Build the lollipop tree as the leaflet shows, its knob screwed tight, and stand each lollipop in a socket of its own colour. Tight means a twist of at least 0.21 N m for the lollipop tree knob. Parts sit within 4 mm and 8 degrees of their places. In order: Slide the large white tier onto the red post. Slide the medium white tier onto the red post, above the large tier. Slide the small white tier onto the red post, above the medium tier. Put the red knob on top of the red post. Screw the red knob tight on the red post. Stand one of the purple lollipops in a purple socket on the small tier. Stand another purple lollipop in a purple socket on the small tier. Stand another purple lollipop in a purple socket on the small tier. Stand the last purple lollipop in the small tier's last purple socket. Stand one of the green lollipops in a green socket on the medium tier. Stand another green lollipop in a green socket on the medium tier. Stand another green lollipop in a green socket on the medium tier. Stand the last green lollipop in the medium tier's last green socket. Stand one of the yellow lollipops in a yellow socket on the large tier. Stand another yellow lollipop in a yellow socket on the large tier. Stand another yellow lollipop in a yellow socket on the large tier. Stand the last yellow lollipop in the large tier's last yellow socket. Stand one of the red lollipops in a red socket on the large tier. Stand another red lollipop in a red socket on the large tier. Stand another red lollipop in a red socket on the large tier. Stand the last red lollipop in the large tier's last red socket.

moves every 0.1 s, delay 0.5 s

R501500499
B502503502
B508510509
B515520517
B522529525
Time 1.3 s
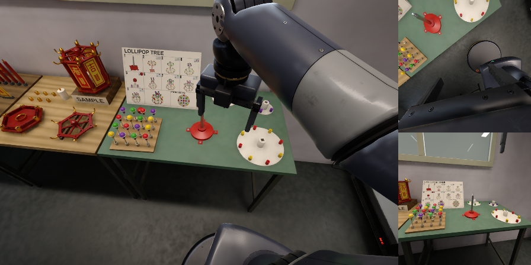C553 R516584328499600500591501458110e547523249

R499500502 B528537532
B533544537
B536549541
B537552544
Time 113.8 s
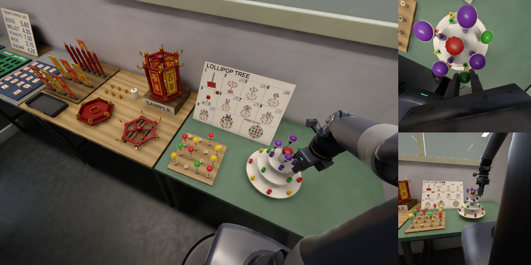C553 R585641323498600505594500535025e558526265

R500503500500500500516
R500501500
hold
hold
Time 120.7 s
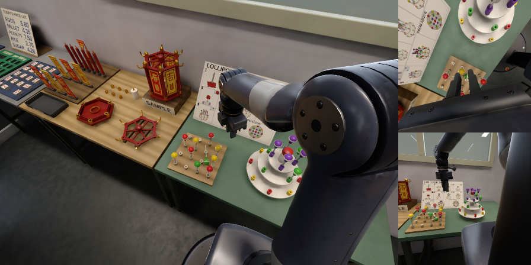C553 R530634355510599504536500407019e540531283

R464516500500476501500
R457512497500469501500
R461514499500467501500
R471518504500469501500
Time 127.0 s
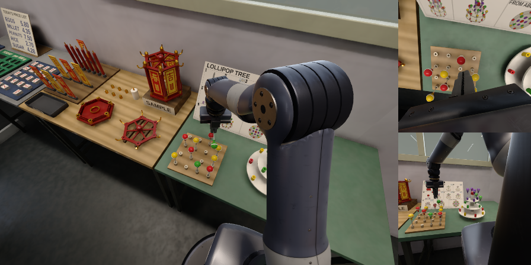C553 R518648371500600507600500500003e535542299

R557505501496495499500
R557508499496495499500
R556510497497495499500
R555512495497495499500
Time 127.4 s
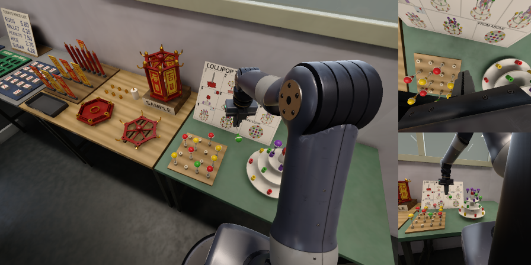C553 R542646376500600503600500506003e546543302

R554515492497496499500
R554518489496496499500
R552521486497496499500
R550524484497496499500
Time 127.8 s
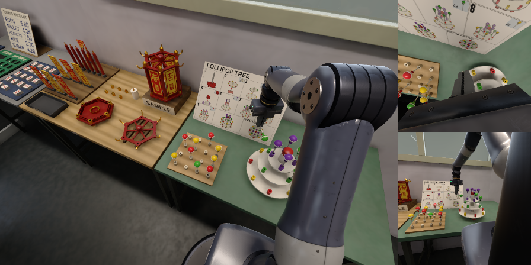C553 R567648377500600497599501513003e557547306

R547527480497496499500
R543530478498496499500
R538533475498497499500
R534535474498498499500
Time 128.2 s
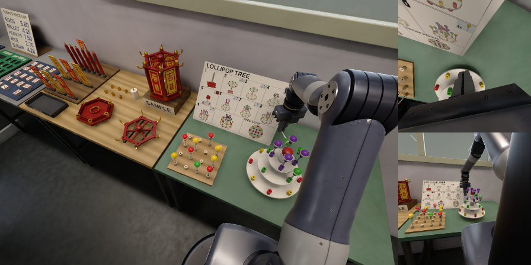C553 R591655374501600492598501520003e569553310

R524533478499498499500
R514528483
R506520491
R501512497
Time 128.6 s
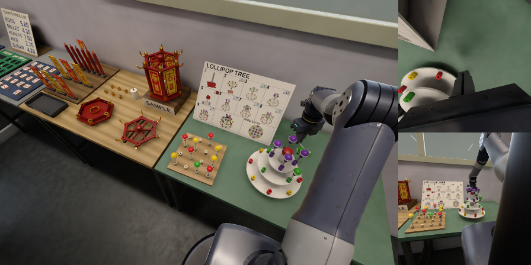C553 R611667366502599488597501526003e580560311

R500508499
R500505499
R500503500
R500501500500500500517
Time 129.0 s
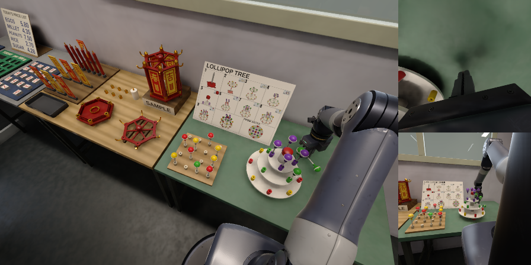C553 R622681357504599486596500528003e588566312

hold
hold
hold
R500497499
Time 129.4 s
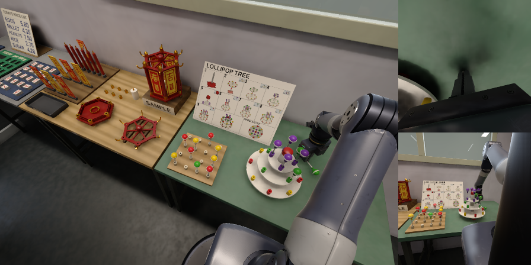C553 R623686357504599486596500528003e589569313

R500486499
R499475499500502500500
R499472498498514499500
R499475497494527499521
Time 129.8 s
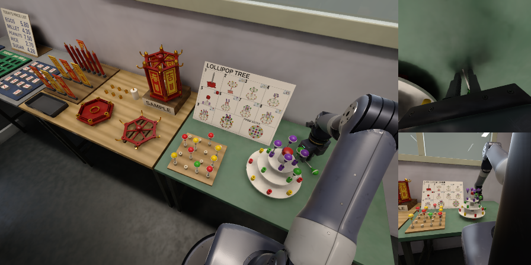C553 R623686357504599486596500528020e590569313

R499478496492536500500
R499480495491542501500
R500484492490545503500
R500489490491545504500
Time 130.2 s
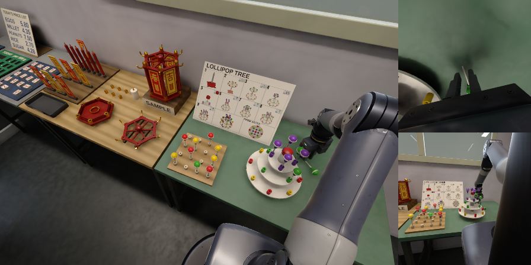C553 R623681357504599486596500527020e588566311

R500496489492545505500
R500501488493545507500
R500504489494545508500
R500503490496545509500
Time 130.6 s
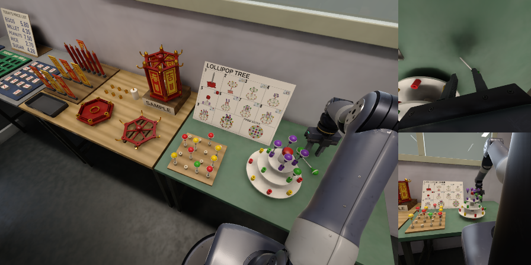C553 R622671356494597476597500477041e589566311

R500502491498545510500
R501501491499545510500
R501500492501545510500
R502498492503545509500
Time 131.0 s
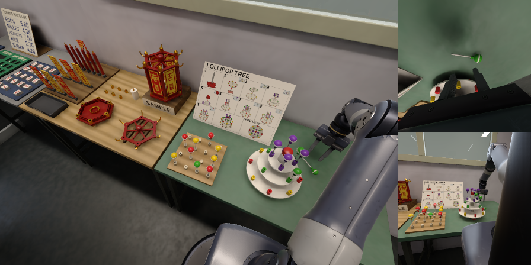C553 R622669351469592477560500420041e597570308

R503497491504546509500
R505497491505545508500
R505501492507544507500
R505506492508543505500
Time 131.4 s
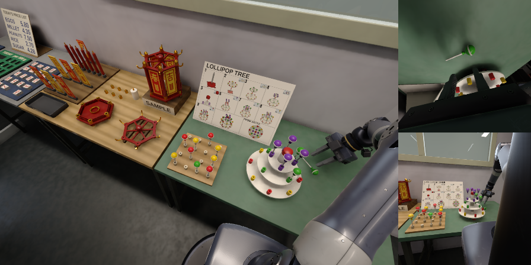C553 R623670348447585502496500400041e605569300

R505513494506534503500
R504516497504524502500
R502511500503512501500
R500503500501504500500
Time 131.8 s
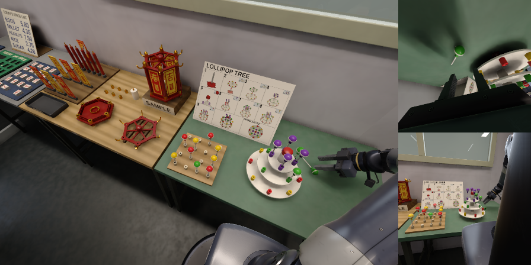C553 R624670344452576543433500426041e608560287

hold
hold
hold
hold
